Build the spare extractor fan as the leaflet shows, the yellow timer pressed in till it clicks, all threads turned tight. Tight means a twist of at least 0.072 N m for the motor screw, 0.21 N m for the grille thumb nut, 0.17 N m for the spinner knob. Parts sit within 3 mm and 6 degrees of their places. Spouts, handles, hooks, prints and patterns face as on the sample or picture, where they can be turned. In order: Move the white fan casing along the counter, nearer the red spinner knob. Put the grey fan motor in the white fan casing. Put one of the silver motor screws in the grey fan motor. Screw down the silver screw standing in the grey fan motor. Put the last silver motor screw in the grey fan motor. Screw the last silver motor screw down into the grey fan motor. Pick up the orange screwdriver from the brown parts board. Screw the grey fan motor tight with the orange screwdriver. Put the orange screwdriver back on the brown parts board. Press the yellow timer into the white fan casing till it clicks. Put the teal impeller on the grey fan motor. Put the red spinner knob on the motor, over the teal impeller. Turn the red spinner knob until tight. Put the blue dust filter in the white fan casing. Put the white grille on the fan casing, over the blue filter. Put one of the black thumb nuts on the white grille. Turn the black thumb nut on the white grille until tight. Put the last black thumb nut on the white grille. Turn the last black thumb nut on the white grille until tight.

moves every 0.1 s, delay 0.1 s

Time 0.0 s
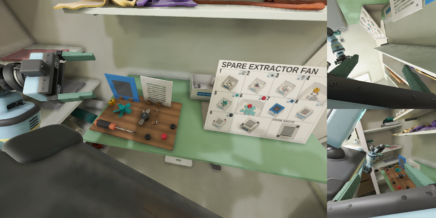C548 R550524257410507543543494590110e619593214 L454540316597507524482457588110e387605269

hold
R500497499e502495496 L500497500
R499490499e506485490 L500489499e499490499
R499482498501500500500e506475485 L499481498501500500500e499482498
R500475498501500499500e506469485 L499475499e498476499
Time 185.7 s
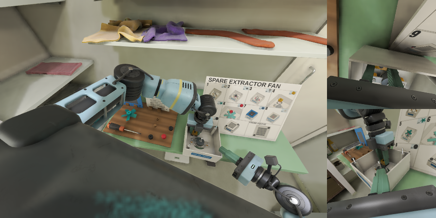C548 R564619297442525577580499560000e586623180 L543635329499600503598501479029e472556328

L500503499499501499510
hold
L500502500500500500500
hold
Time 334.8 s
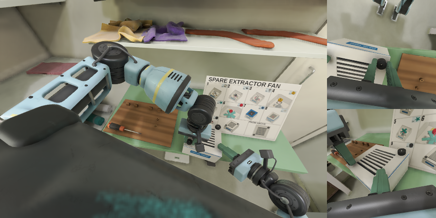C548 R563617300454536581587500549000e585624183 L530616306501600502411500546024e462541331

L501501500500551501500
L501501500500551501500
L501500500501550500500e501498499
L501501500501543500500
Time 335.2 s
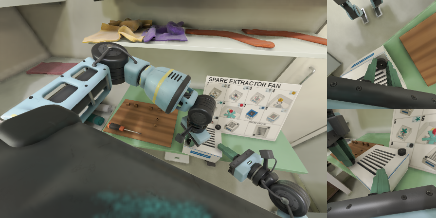C548 R563617300454536581587500549000e585624183 L530616306501600502469499595024e462541331

L501501500500533500500
L501501500500519500500
hold
hold
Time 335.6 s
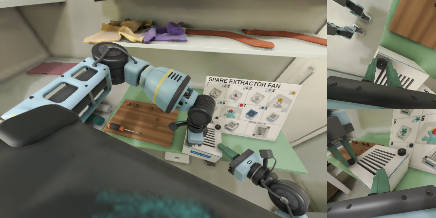C548 R563617300454536581587500549000e585624183 L530616306501600502510498600024e462541331

L501500500501500500512
hold
hold
hold
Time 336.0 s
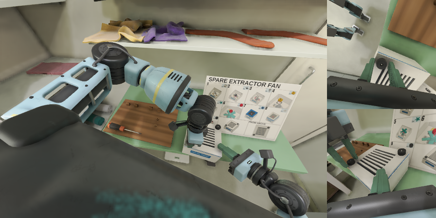C548 R563617300454536581587500549000e584624183 L530616306501600502510498599036e462541331

L500501500500497500500
L500501500500486500500
L500500500500474500500e501498500
L500500501500462500500
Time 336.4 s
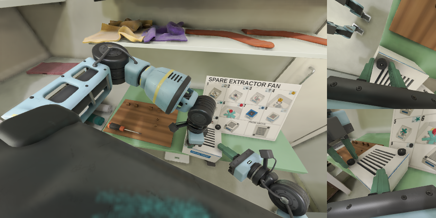C548 R563617300454536581587500549000e585624183 L530617306501600503495497600036e462541331

L500500501500453500500e500499500
L500500501500449499500
L501500500500449499500e500499500
L500501500499449500500
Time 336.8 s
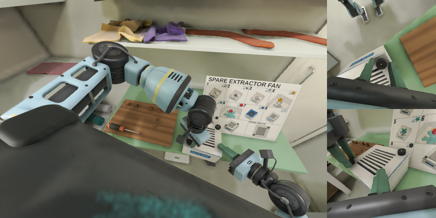C548 R563617300454536581587500549000e585624183 L530616306501600503431499573036e462540331

L500500500500448500500
L500500500500448500500e501499500
L501500500500449499500
L501500501500449499500
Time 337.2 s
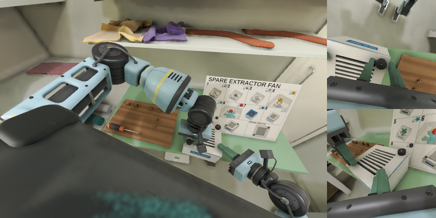C548 R563617300454536581587500549000e584624183 L530616305501600502400501503036e462540331

L500500501500449500500e500500500
L500501500500448500500
L500500500500448500500
L500500500500449500500e500499500
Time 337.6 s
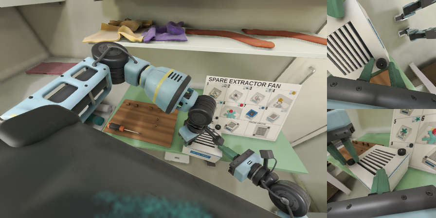C548 R563617300454536581587500549000e584624183 L530616305501600503427502431036e462541331

L500500501500449500500
L501500500500449499500
L501501500500448499500e500500500
L500501500500449500500
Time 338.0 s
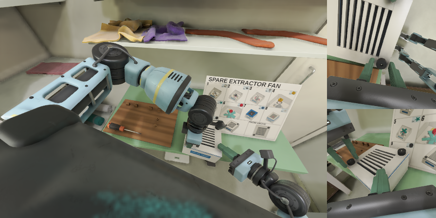C548 R563617300454536581587500549000e584624183 L530616305501600503497503400036e462541331

L500500501500449500500
L500500500500448499500e499500500
L500500500500448499500
L500500500500449500500
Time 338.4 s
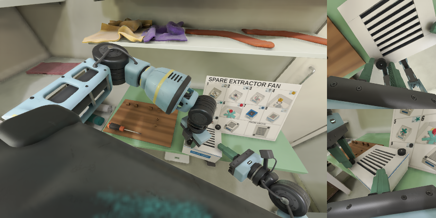C548 R563617300454536581587500549000e585624183 L530616306501600503569501427036e462541331

L500501501499449500500e500500500
L500500501500448499500
L500500501500448499500
L500500500500449500500e500500500
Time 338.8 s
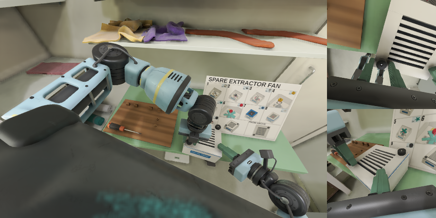C548 R563617300454536581587500549000e584624183 L530616306501600502600499497036e461542331

L500500500500450500500
L501500500500457500500
L501501500500468500500
L500500500500482500500
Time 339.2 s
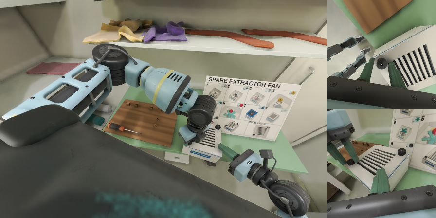C548 R563617300454536581587500549000e585624183 L530616306500600502579499561036e462542331

L500500500
hold
L501500501500500500480
Le500496500
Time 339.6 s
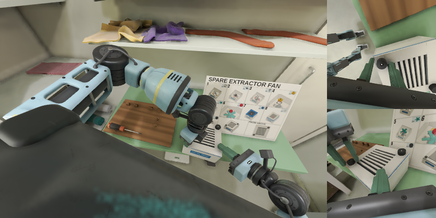C548 R563617300454536581587500549000e585624183 L530616306500600502572498569036e462543331

hold
hold
L500500500500503500500
L500500500500513500500
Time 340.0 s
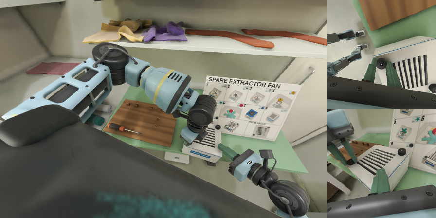C548 R563617300454536581587500549000e585624183 L530616306500600502572498569024e462542331

L500500500500526500500
L500500500500539500500
L500501500500547500500e500498500
L500501500500550500500
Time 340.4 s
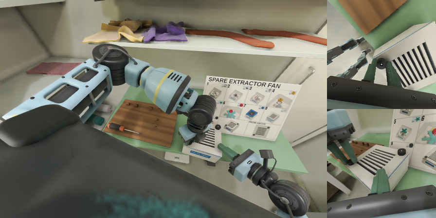C548 R563617300454536581587500549000e585624183 L530616306501600502596499529024e462542331

L500501500500551500500
L500501500500551501500e501499500
L500501500500552501500
L500501500500552501500
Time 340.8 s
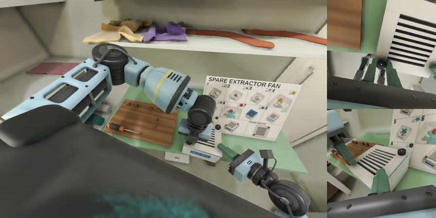C548 R563617300454536581587500549000e585624183 L530616306501600502589500454024e461541331

L500501500500552501500e502498500
L500501500500551501500
L500501500501551501500
L500501500501551501500e502499499
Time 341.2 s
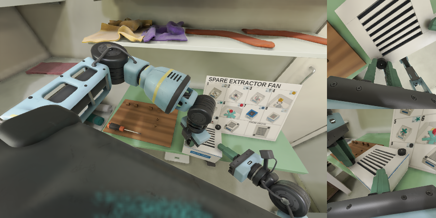C548 R563617299454536581587500549000e584624183 L530616305501600502530501405024e461541331

L501501500501551501500
L501501500501552501500
L501501500501552501500e502498499
L501501500500551500500
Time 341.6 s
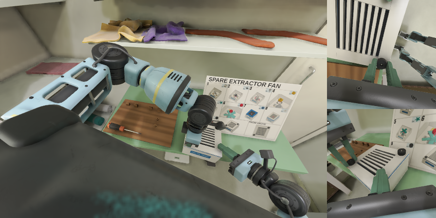C548 R563617300454536581587500549000e585624183 L530616305501600502454502411024e462541331

L500501500500551500500
L500501500500552500500e501498500
L500501500500551500500
L500501500500551501500
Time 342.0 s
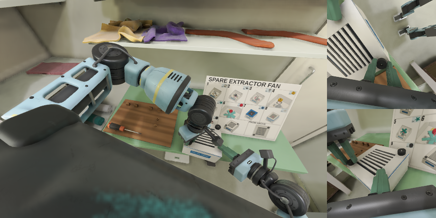C548 R563617300454536581587500549000e584624183 L530616306501600502405502469024e462540331

L500501500500552501500
L500501500500551501500e501498500
L500501500500551501500
L500501500500552501500
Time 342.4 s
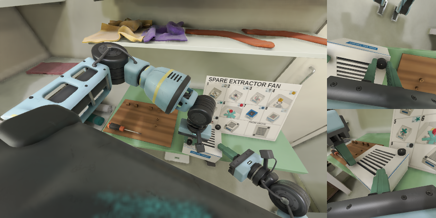C548 R563617300454536581587500549000e584624183 L530616305501600502411500545024e462540331

L500501500501552501500e501499499
L500501500501551501500
L500501500501549501500
L500501501501543501500e502499500
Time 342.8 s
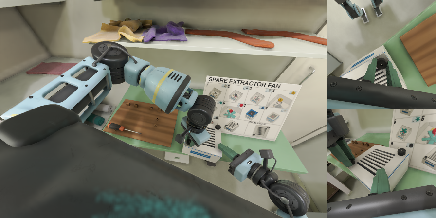C548 R563617300454536581587500549000e585624183 L530617306501600502468499595024e462541331

L500501501501533501500
L500500501501518501500
hold
L500500501500501500500
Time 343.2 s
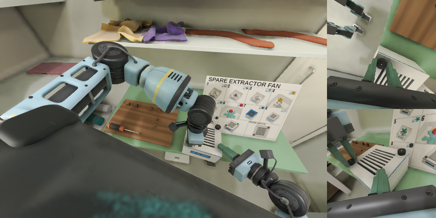C548 R563617300454536581587500549000e584624183 L530616305501600502508498600024e462540331

hold
hold
L500500501501500500512
hold
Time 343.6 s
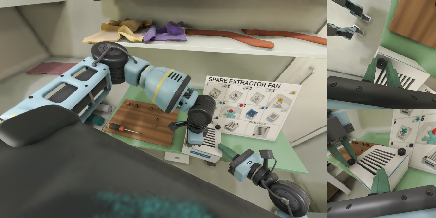C548 R563617300454536581587500549000e584624183 L530616306501600502509498600028e462540331

L500500500500500500500
hold
L501501500500498500500
L501501500500487500500
L500500500500474500500
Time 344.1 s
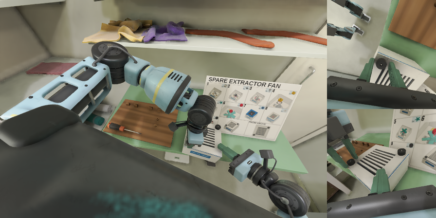C548 R563617300454536581587500549000e584624183 L530616305501600502505498600036e462541331

L500500501500461500500e500498500
L500501501500453499500
L501500500500450499500
L500500500500449500500e501499500
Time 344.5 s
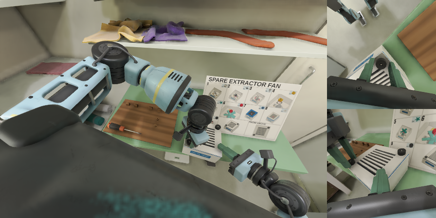C548 R563617300454536581587500549000e584624183 L530617306501600502446499584036e462541331

L500500500500448500500
L501500500500448500500
L501500501500449500500e500500500
L500501501500449499500
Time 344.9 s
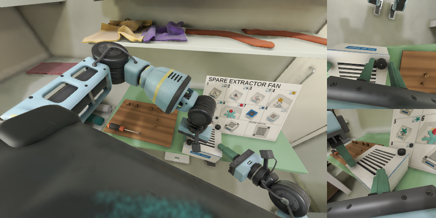C548 R563617300454536581587500549000e584624183 L530616305501600502402500521036e462541331

L500501500500449499500e500499500
L500500500500449500500
L500500500500449500500
L501500500500449500500e500500500
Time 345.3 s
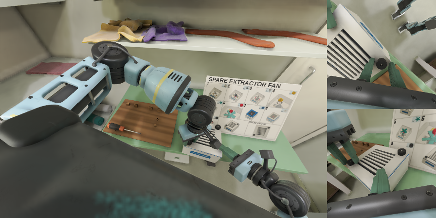C548 R563617300454536581587500549000e584624183 L530616305501600503421502439036e462541331

L500500500500449500500
L500500501500448499500
L500501500500448499500e499500500
L500501500500449500500
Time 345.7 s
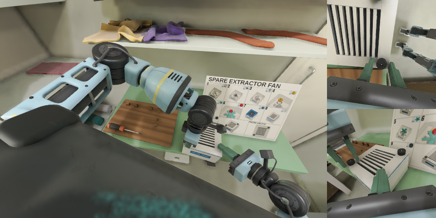C548 R563617300454536581587500549000e584624183 L530616306501600503478503402036e462541331

L501500500500449500500
L501500500500449499500e500500500
L500500501500449499500
L500500501499449500500e499499500
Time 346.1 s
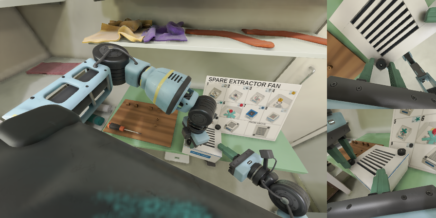C548 R563617300454536581587500549000e584624183 L530616306501600503553502415036e462541331

L500501500499448500500
L500500500500448500500
L500500500500449500500e500500501
L500500501500449499500
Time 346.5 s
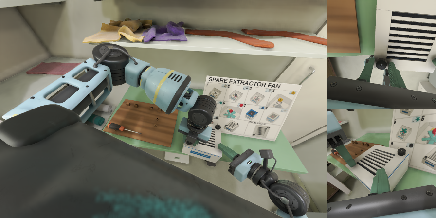C548 R563617300454536581587500549000e585624183 L530617305500600502597500477036e462542331

L500500501501449499500
L501500500500450500500e500499499
L501501500500458500500
L500500500500467500500
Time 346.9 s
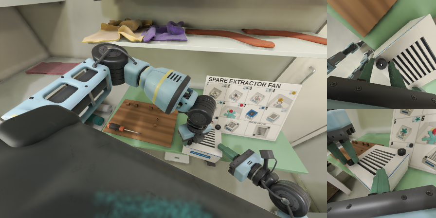C548 R563617300454536581587500549000e585624183 L530616306501600502587498550036e462542331

L500501500500481500500
hold
hold
L500500500500501500480
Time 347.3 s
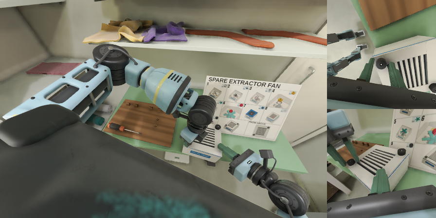C548 R563617300454536581587500549000e585624183 L530617306501600502572498569036e462542331

hold
hold
L500500501
L500500501500502500500
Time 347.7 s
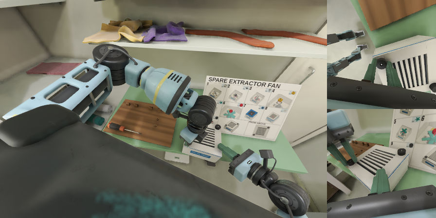C548 R563617300454536581587500549000e585624183 L530617306501600502573498568024e462542331

L500500501500513500500
L500500501500526500490
L500500501500538500500e501498500
L500500501500547501500
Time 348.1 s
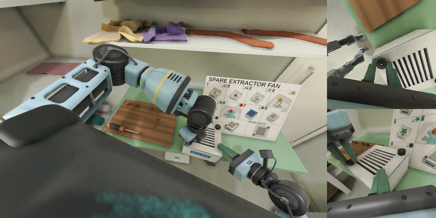C548 R563617300454536581587500549000e585624183 L530617306501600502593498538024e462542331

L500500501500551501500
L500500501500551501500e501498500
L500500501500551501500
L500500500500551501500
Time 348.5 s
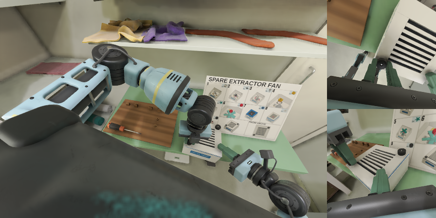C548 R563617299454536581587500549000e584624183 L530616305501600502593499462024e461541331

L500500500500551501500e503498499
L501500500501552501500
L501500500501552501500
L501500500501551501500e503498499
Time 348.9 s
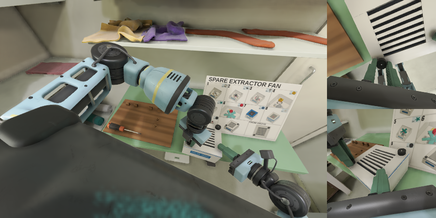C548 R563617299454536581587500549000e584624183 L530616305501600502548501412024e461542331

L501500501501551501500
L501500500501552501500
L501500500501552501500e502498499
L501500500501551500500
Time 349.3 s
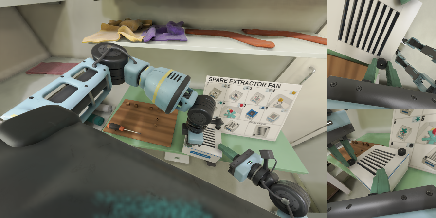C548 R563617300454536581587500549000e585624183 L530616305501600502472502404024e462541331

L501500500501551500500
L501500500501551500500e501497500
L501500500501551500500
L501500500500552500500
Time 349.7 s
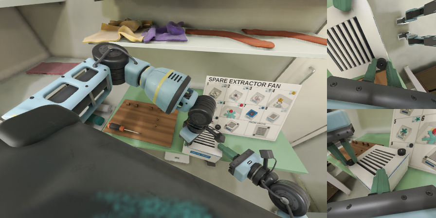C548 R563617300454536581587500549000e585624183 L530616305501600502413501451024e462541331

L501500500500552500500e500499500
L500500500500551500500
L500500500500551500500
L500500500500551501500e501498500
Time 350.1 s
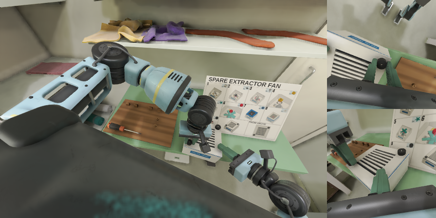C548 R563617300454536581587500549000e584624183 L530616305501600502404500528024e462541331

L500500500500551501500
L500500500500552501500
L500500500500552501500e501498499
L500500500501550501500
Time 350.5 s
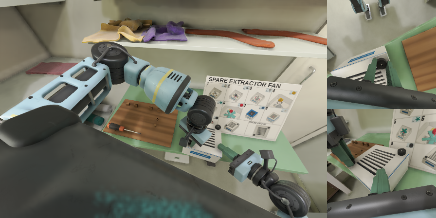C548 R563617300454536581587500549000e584624183 L530616305501600502460499592024e462540331

L500500501501542501500
L500500501501532501500
L500500501501519500500
hold
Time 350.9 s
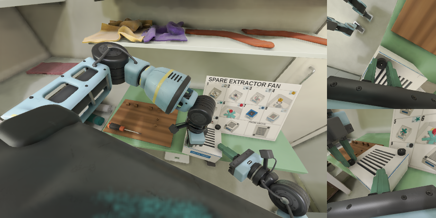C548 R563617300454536581587500549000e584624183 L530617305501600502507498600024e462541331

hold
hold
L500500501501500500512
hold
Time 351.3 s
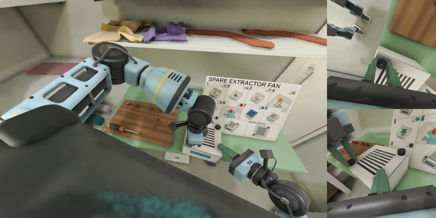C548 R563617300454536581587500549000e584624183 L530617306501600502509498600032e462541331

hold
hold
L500500500500493500500
L500500500500480500500e501497500
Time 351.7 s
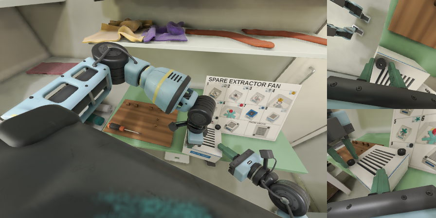C548 R563617300454536581587500549000e585624183 L530617306501600502505498600036e462541331

L501501500500467500500
L501501500500457500500
L500500501500452500500e500499500
L500500501500449499500
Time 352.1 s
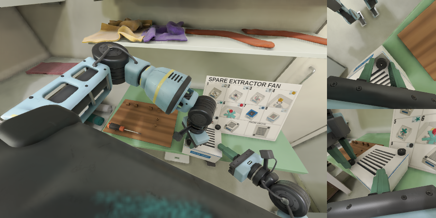C548 R563617300454536581587500549000e584624183 L530616305501600502439498579036e462540331

L501500500500449499500
L500500500500449500500e500500500
L500500500500449500500
L501500500500449500500e500499500
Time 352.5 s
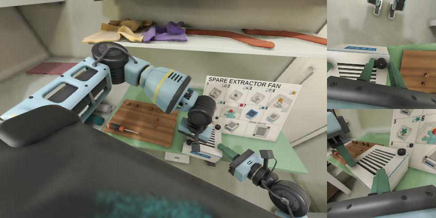C548 R563617300454536581587500549000e584624183 L530616305501600503403500523036e462541331

L500501500500449499500
L500500501500450499500
L500500500500449500500e500499500
L500500500500449500500
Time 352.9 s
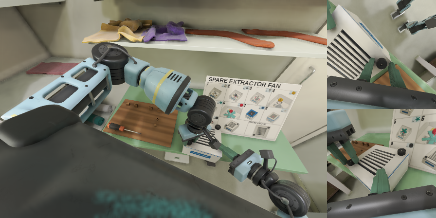C548 R563617300454536581587500549000e585624183 L530616305501600503420502440036e462541331

L501500500500449500500
L500501500500449500500e500500500
L500500501500449499500
L501500501500450499500
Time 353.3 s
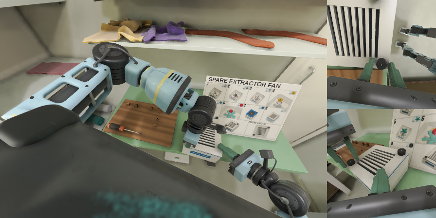C548 R563617300454536581587500549000e584624183 L530617306501600503475503403036e462541331

L500501500500449500500e500500500
L500500500500449500500
L501500500500449499500
L500501500500449499500e500500501
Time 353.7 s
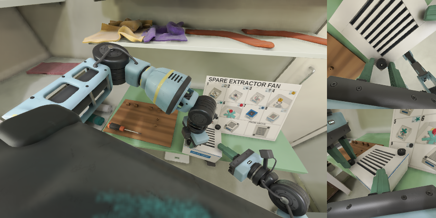C548 R563617300454536581587500549000e584624183 L530617306501600503550502414036e462542331

L500500501500449500500
L500500501499449500500
L501499500500449499500e499499500
L500500500500449500500
